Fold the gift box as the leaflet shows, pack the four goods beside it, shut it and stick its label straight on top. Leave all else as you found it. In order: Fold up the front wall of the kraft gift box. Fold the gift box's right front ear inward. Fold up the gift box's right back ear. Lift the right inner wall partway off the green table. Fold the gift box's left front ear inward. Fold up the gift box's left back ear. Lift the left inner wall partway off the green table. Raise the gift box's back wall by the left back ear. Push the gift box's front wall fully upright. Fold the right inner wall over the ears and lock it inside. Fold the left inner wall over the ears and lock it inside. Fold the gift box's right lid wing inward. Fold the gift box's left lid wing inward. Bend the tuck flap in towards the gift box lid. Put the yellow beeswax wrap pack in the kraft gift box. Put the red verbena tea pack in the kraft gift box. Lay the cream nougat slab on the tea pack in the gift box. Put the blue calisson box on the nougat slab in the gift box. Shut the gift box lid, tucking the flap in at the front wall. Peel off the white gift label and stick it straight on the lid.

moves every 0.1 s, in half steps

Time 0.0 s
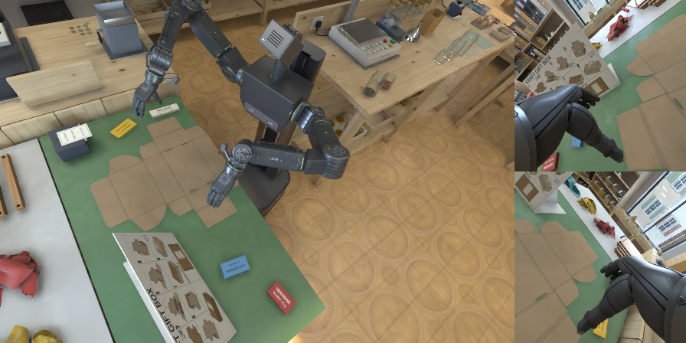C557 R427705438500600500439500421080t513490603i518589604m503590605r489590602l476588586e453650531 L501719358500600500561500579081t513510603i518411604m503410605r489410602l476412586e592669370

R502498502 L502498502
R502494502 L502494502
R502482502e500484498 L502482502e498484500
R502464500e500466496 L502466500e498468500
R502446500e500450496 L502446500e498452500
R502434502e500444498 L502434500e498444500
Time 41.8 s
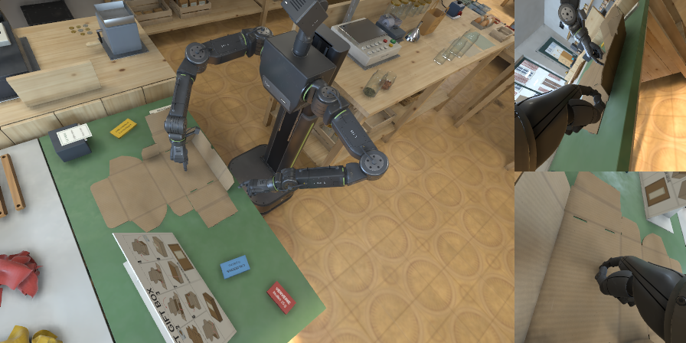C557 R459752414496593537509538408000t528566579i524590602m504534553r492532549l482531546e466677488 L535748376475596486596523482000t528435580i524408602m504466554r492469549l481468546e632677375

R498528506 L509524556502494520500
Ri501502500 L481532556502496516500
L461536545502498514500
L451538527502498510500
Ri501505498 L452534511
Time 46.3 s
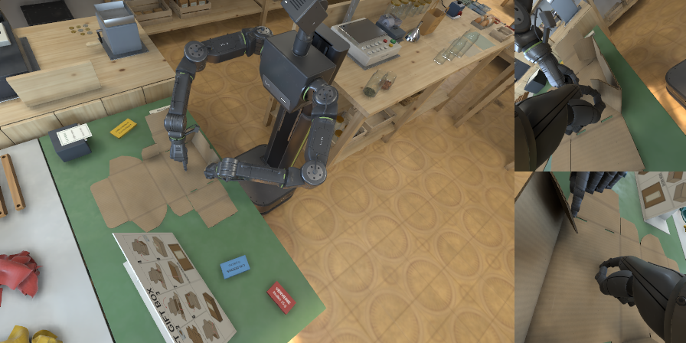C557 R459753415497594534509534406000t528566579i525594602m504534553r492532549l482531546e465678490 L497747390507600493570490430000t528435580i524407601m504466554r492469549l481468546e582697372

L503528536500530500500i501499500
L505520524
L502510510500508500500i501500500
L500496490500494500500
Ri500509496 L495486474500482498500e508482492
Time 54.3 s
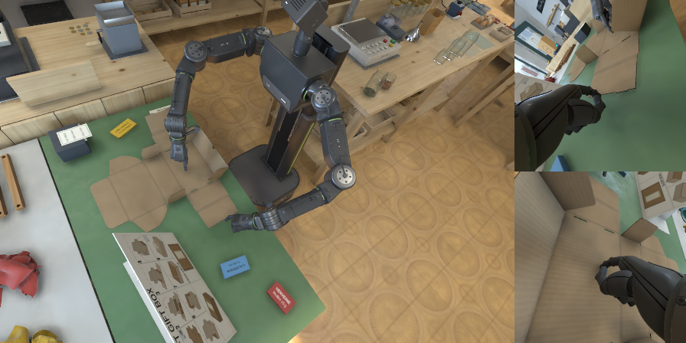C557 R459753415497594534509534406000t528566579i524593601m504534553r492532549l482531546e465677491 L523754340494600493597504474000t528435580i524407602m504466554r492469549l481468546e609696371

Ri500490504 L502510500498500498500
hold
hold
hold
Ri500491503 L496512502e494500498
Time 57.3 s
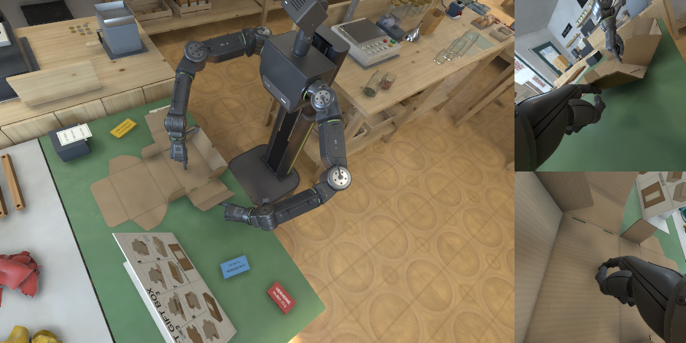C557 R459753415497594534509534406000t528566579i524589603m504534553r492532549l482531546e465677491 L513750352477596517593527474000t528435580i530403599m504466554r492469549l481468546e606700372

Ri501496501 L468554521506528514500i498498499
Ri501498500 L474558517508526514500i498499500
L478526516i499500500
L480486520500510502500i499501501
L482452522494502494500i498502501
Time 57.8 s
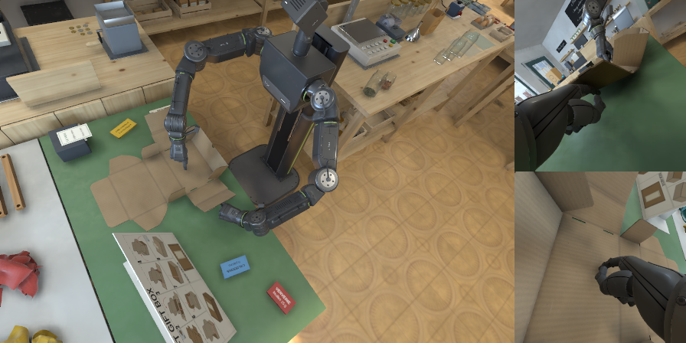C557 R459753415497594534509534406000t528566579i524589603m504534553r492532549l482531546e465677491 L508755356473593524586534461000t528435580i527403600m504466554r492469549l481468546e598706374

Ri501500501 L485436524490496490500i498503501
L485432526486492486500i497503502
Ri501500500 L483430530486492484500i498504502e518452482
Ri501500500 L479434536486492484500i498504502e508450482
L475438541486492484500i500501500
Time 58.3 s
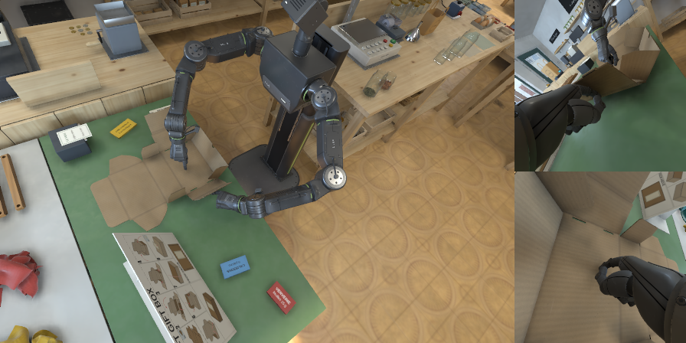C557 R459753415497594534509534406000t528566579i524589603m504534553r492532549l482531546e465677491 L505743362482597514590522463000t528435580i523409603m504466554r492469549l481468546e601698371

Ri501501500 L471442545486492486500i500501500
Ri502502499 L467448549488494486500
Ri502503499 L463454553488494486500i501499499
L463460553490494488500i501498499
L477464533494496492500i501497499
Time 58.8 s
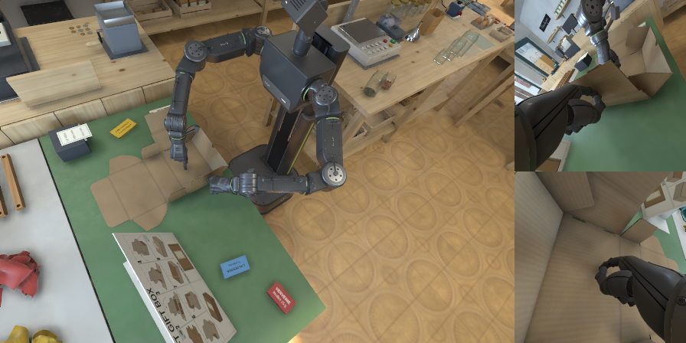C557 R459753415497594534509534406000t528566579i524590603m504534553r492532549l482531546e465677491 L499733371490599505593511466000t528435580i523411603m504466554r492469549l481468546e598692369

L496468504500500498500i501497499
Ri501503499 L519478468506504506500i501497499
Ri501504499 L541488439512506512500i501497499
L552492419514508516500i501497499
L556490413514510518500i501497499
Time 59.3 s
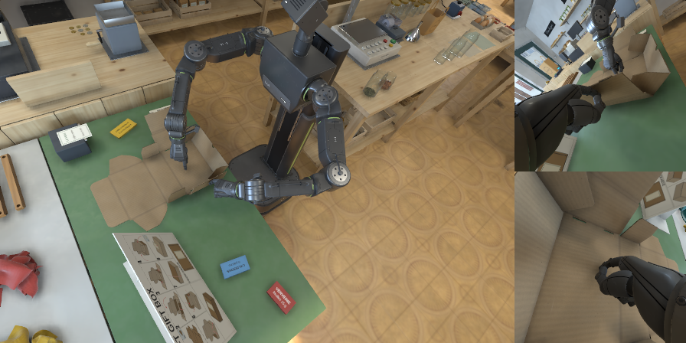C557 R459753416497594534509534406000t528566579i524590603m504534553r492532549l482531546e465677491 L505729363486598510592517464000t528435580i524408602m504466554r492469549l481468546e601691369

Ri502505498 L544476421506512516500
L525462437496516514500
L493452464480522510500i500501500
Ri502506498 L468452489470526509500e468478493
L446454509462528507500
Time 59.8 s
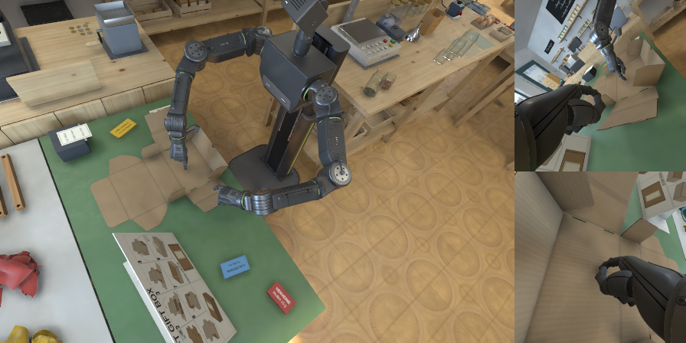C557 R459753416497594534509534406000t528566579i524590602m504534553r492532549l482531546e465677491 L506722354478597505584522450000t528435580i525407602m504466554r492469549l481468546e601690368

L434460521458528507500
Ri502506498 L417474532458528507500
Ri502507498 L401492542458530507500
L383510553458530507500
L373522559458530507500
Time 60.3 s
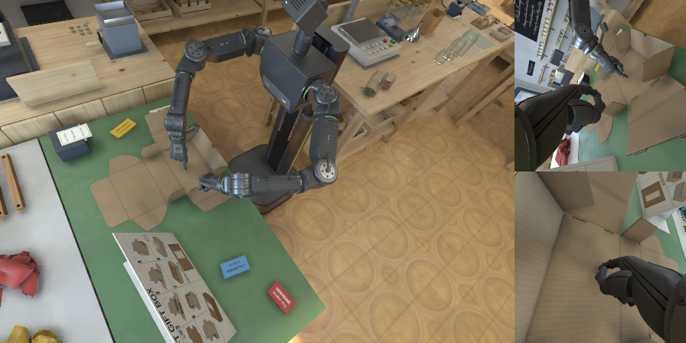C557 R459753416497594534509534406000t528566579i524591603m504534553r492532549l482531546e465677491 L488719360473595483571508431000t528435580i525408602m504466554r492469549l481468546e587688368

L371528563458528507500
Ri502507496 L375530561460526509500
L393528552466524507500e407498530
Ri501507496 L413522542472518507500e425498528
Ri501508495 L445514527482512504500
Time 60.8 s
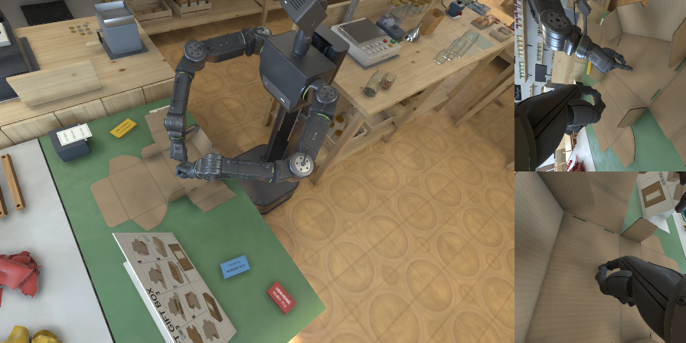C557 R458753416497594534509534406000t528566579i525591603m504534553r492532549l482531546e465677491 L467724370465587467559493420000t528435580i525408602m504466554r492469549l481468546e567689374

Ri501508495
Ri501508494 L488504504
hold
Ri501508493
Ri501506495
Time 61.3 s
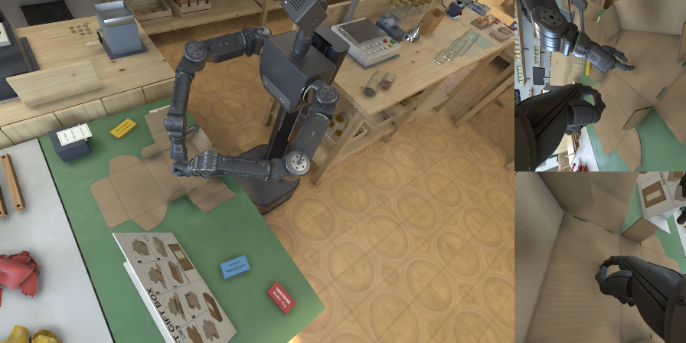C557 R459753416497594534509534407000t528566579i524592599m504534553r492532549l482531546e465677491 L464724371464586465558491419000t528435580i525408602m504466554r492469549l481468546e564689375

Ri501507497
Lt500507508i499497499m500500504r500500501
Lt499530523i497491495m500493523r500501513l500501504
Ri502507499 Lt492568524i495486491m499467542r498483540l500498525
Ri502507500 Lt488581508i494486490m499437537r497443546l496469542
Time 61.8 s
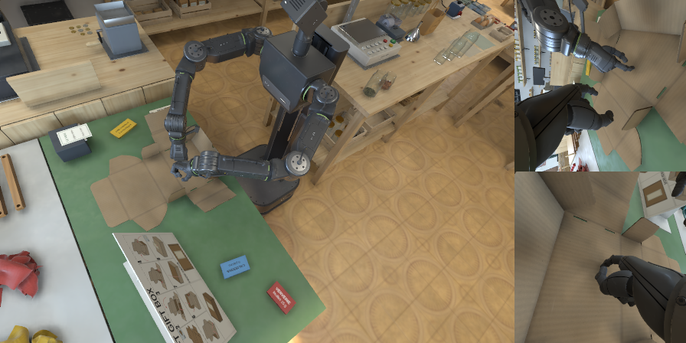C557 R459753416497594535509535407000t528566579i524592599m504534553r492532549l482531546e465677490 L464724371463586465558491419037t525474605i521397596m504453586r491466575l483471559e564689375

Lt487567492i496490492m499428515r496425528l492432526
Lt494541484r500439504l491430503
Ri502507499 Lt499519488m500478493r501470492l497452483
Ri502509497 Lt501508494m500493497r501487493l500483486
Ri502508498 Lt500503497m500498499r500492495l501494493
